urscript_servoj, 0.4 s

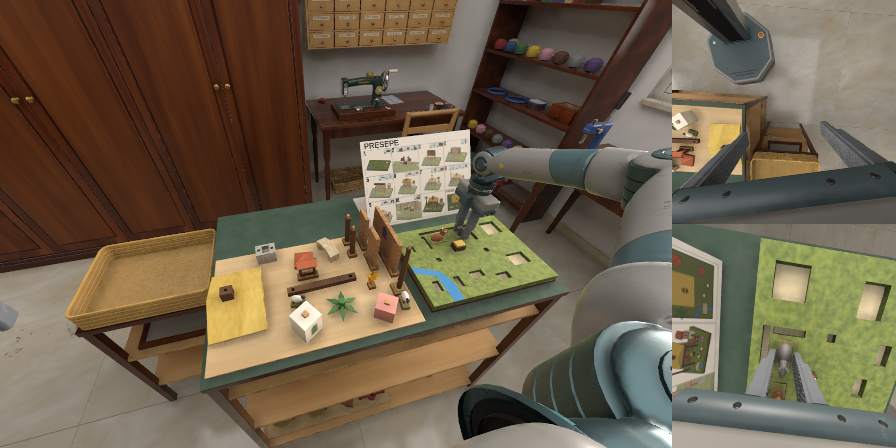R joints 94 77 -117 75 -83 68 99, 513 -699 847, 0 0 -100, -98 21 0, 31. L joints 114 61 -90 122 -68 101 -116, 462 316 1150, 0 0 -100, 0 100 0, 128. Torso joints 719. Base. Head -27 41. Camera 129 -39 1451, 67 -34 -66, -45 -89 0
servoj([1.6454, 1.3404, -2.0421, 1.3169, -1.4483, 1.1860, 1.7327]) # right
rq_move(194) # right
servoj([1.9925, 1.0620, -1.5666, 2.1355, -1.1931, 1.7701, -2.0279]) # left
rq_move(0) # left
set_torso([0.719])
set_base([0.000, 0.000, 0.0000])
set_head([-0.4708, 0.7243])

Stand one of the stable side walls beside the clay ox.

servoj([1.7778, 1.3839, -1.9632, 1.4248, -1.5042, 1.3846, 1.7197]) # right
rq_move(204) # right
set_base([0.000, 0.000, 0.0003])
